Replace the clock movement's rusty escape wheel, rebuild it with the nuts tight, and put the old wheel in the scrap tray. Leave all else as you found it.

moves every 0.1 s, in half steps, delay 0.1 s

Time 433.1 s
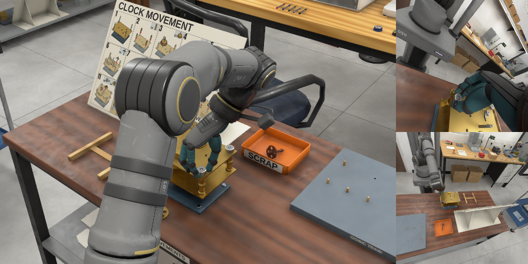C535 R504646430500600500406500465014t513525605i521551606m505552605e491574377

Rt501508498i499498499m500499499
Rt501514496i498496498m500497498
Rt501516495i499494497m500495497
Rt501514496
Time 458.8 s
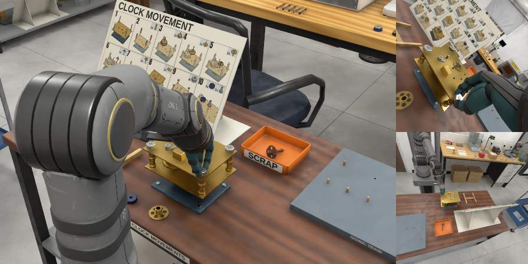C535 R503646430500600500542500591009t510529603i520548604m507554606e476559340

hold
R502500499500500500500
hold
hold
Rt507518493m498486493
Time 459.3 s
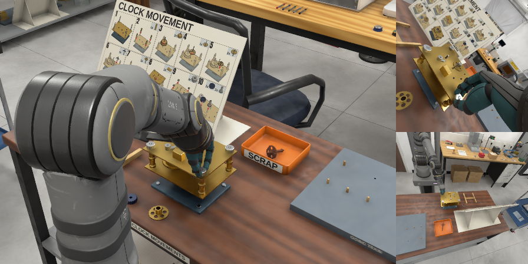C535 R504646430500600500543500590009t510529603i521548605m507553605e476559340

hold
R502500499
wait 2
Rt508518493
Rt506512496i498496498m499490496
R504498499t501503499i500499499m500498499
R505498496500496500500t500499500i500501500m500501500
R505498496498476501500t500499500i500501500m500501500
R505500496498456501500t500498500i500502500m500501500
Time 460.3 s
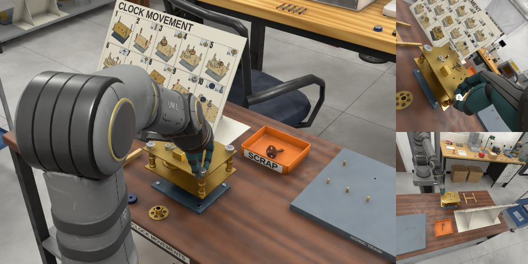C535 R504646430500600500541500591012t510527603i521549605m507555606e476559340

R506500498498442501500t500497500i500502500m500502500
R504500499500438500500t502499501i499501500m499499499
R503498501503452501500t502502501i499501500
R503498501m499499500
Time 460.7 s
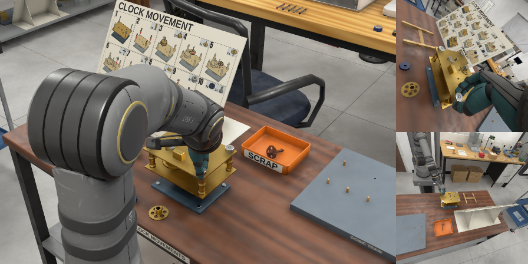C535 R504646429500600499511501599017t511525604i521553605m506556605e479559340

Rt501504500
Rt501501500i500501500
Rt501508497i499496499m499496498
Rt502515495i498493498m499493497
hold
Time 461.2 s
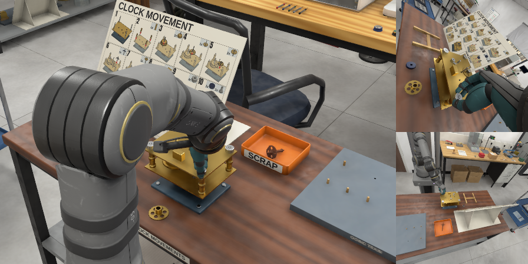C535 R504646429500600500503500600012t513528604i520552605m505554605e480559341

Rt502516494i499492498m500493498
Rt502521491i499490496m500491496
hold
R503498501500498500500t502523490i498488496m500489496
Rt502526488i498487496m500488495
Rt503529485i497486495m499487494
Rt503530484i497486494m499486494
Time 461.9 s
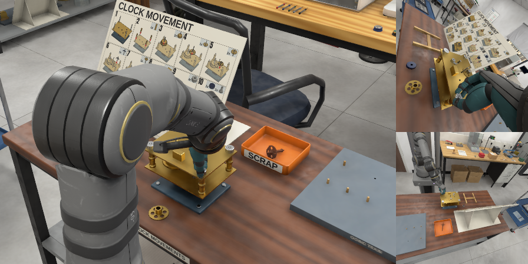C535 R504646429500600500503500600009t513530604i520551605m506553604e480559341

hold
Rm500486493
R504500501500502500500
R504500501500516500500
R502500499500532500500
R502500499500546500500
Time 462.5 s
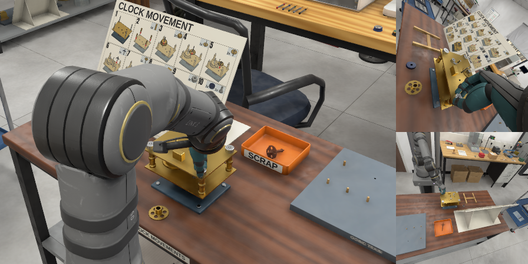C535 R504646429500600500504500600009t514530604i520550605m506553605e480559341

R502500499500550500500
R504500501500552500500t503525488i498489495m498487494
R504498501500552500500t504523489i498490496
R506498500500540500500t506526487i498489495m498485493
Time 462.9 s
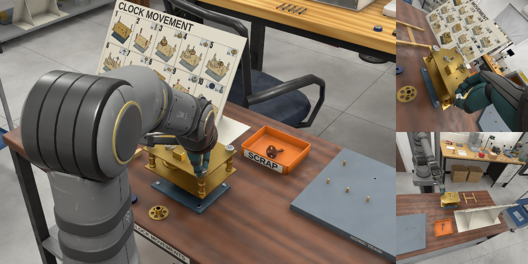C535 R503646429500600500535501594009t510531603i520549604m506555605e477559340

R506498500502524499500t507529485i497487495m499483492
Rt508529485
R506498500500504500500i497488495
hold
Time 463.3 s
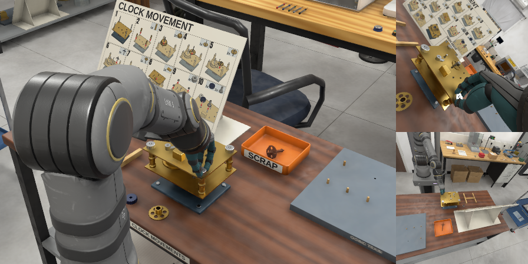C535 R503646429500600500547500588008t509531603i521549604m506554605e476559340

hold
Rt509529484
R504500499
hold
Rt510529484
hold
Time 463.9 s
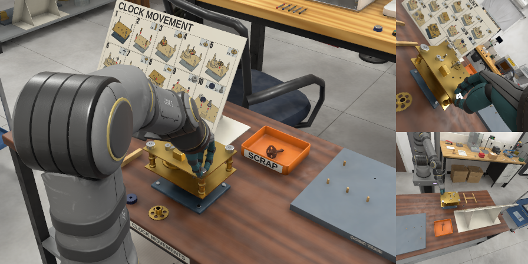C535 R503646429500600500548500588008t510531603i521549604m506554605e476559340

R502500499500500500500
hold
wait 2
R504498501t509524489i497490496m498486494
R506498500t504510497i499496499m499494498
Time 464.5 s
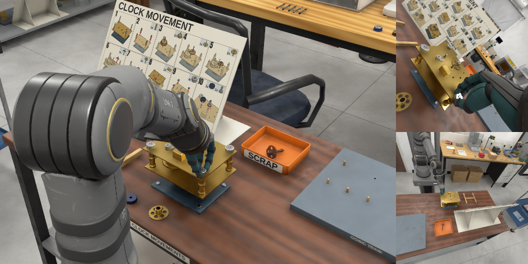C535 R503646429500600500547499588008t510531603i521549604m506554605e476559340

Rt500499500i500501500m501500500
Rt500499500i500501500m501502500
Rt500499500i500502500m501503500
Rt500499500i500502500m500503500
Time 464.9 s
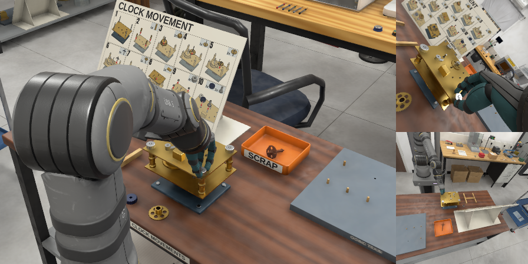C535 R504646429500600500548500588012t509528604i522551605m506555605e476559340

Rt501495500i500505500m500505500
Rt502492500i499506500m500503500
Rt503493500i498506500m500501500
Rt502496500i498503500m499499500
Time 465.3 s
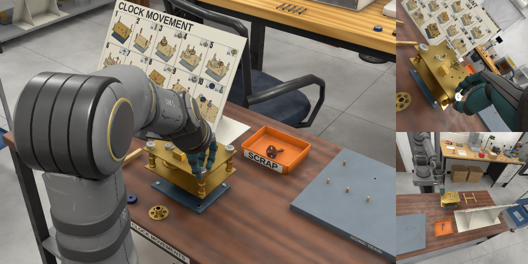C535 R504646429500600500548500588021t510524604i522556605m506559605e476559340

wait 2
Ri500501500
Rt501508499i500497500m500497499
Rt501501500i500499500m500498500
R503502501t501505499i500498499m500497499
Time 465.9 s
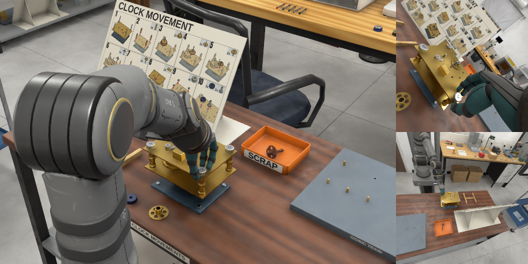C535 R504646429500600500548500588024t512522604i520559605m505558605e476559340

Rt502515496i499493498m500492498
Rt500501500i500500501m500499500
Rt501509498i500496500m500496499
Rt500498501i500502501m500501501
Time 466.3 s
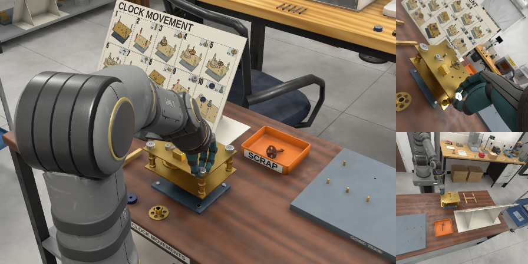C535 R504646429500600500548500588014t513527603i520555605m505554604e476559340

Rt501510497i500496499m500495499
Rt502520492i499491497m500491496
Rt503524489i499489496m500489495
Rt503524489i498489496m499488495
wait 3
R502500499498528501500
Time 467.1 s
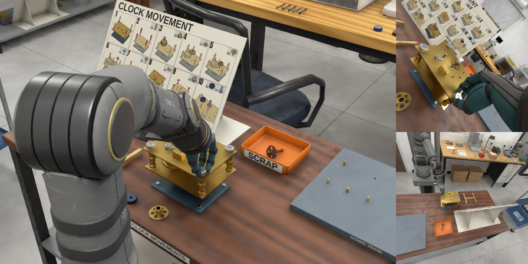C535 R504646429500600500548500588010t513530603i519553604m504551604e476559340

R502500499498550501500
R503498501500548500500
R503498501502528499500
hold
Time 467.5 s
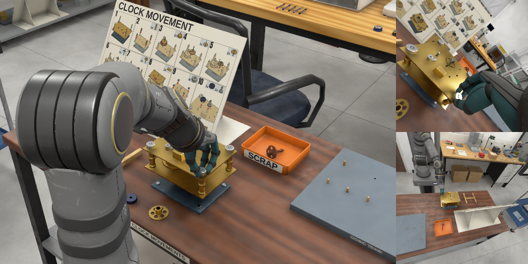C535 R504646429500600500565500576010t511530603i519553604m504552604e476559341

hold
hold
hold
R503498501500528500500t507523489m500488494
R503498501500552500500
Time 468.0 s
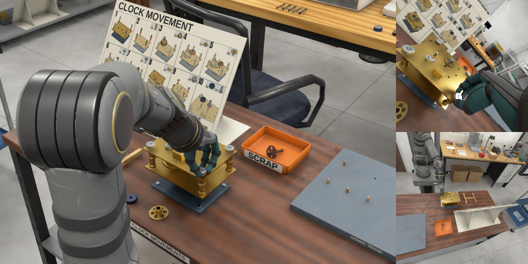C535 R504646429500600500567500574009t510530603i519552604m504551604e476559342

R503498501500550500500
hold
Rt509523489
hold
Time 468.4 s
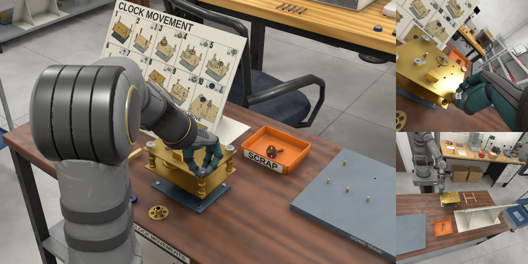C535 R504646429500600500583500556008t509530602i520552604m504550604e477560345

hold
R503498501500528500500
R503498501500550500500
R503498501500548500500t511523489i498489496
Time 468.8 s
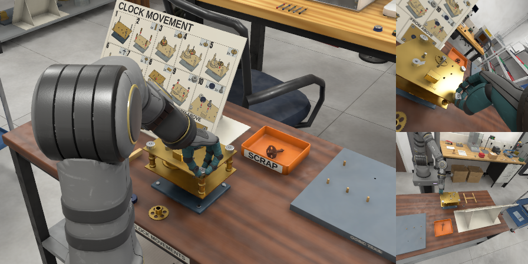C535 R504646429500600500585500553008t509531602i520553604m504549603e478560345

hold
R501498502
Rt512523489i498488496m501498499
Ri498486495m501503502
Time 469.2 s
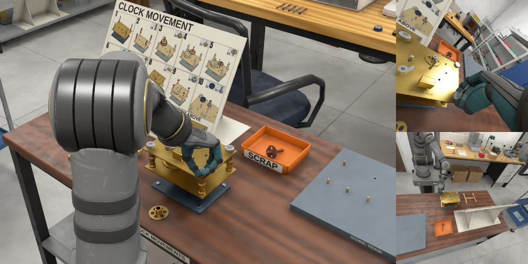C535 R504646429500600500594500534003t509532602i520553604m504542600e480560349

hold
R503500503500500500500
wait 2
R501500504
Rt507514494i499491497m500501501
R501498508501500502500t501502499i500498500m500499500
Rt500499500i500501500m500501500
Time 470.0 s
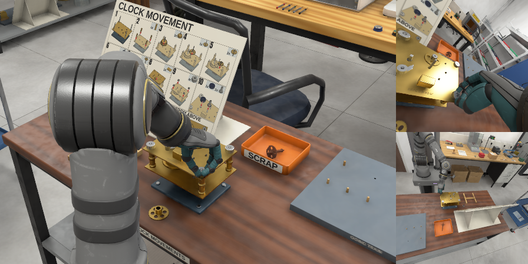C535 R504646428501600499594500534005t510531602i520554605m505543601e480560349

Rt500499500i500501500m500502500
R501500508t501499500i500502500m500503501
Rt501499500i500503500m500505501
R500500506t502494500i500505500m501511503
Rt504492501i500503500m501516505
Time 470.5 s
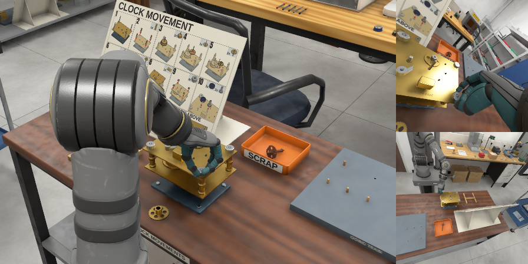C535 R504646429500600500594500533009t509528603i520556605m504542599e480560350

Rt504492501i500501500m501520506
Rt502496501i500499500m501521507
Rt500499501m501511504
Rm500499501
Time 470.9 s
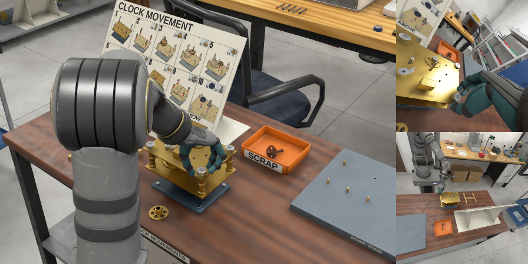C535 R504646430500600500594500533027t513520604i520559605m505561605e480560350

Rt500502500m500497499
Rt500506500i500496500m500492499
Rt500505500
R502500499t500504500m500495500
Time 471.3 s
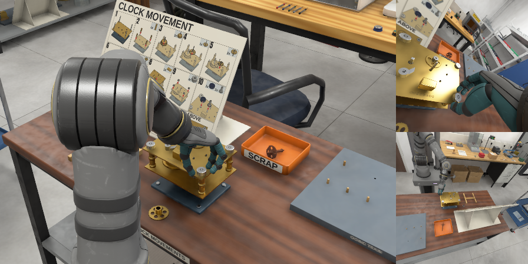C535 R504646430500600500594500534024t513522604i520558605m506560605e480560350

Rt500503500i500496500m500495500
Rm500495500
Rt500502499i500499500m500498499
Rt502517494i499493498m499493497
